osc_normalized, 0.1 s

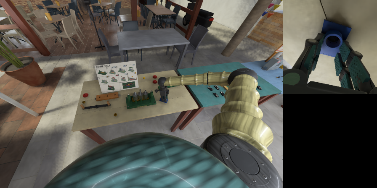R 621 -427 30, -16 -20 -97, 76 -65 1, 34. Base. Head -17 51. Camera 123 -23 843, 60 -18 -78, -29 -96 0

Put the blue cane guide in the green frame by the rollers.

[0.001, -0.003, 0.001, 0.000, 0.000, 0.000, 0.99, 0.000, 0.000, 0.000, 0.000, 0.000]
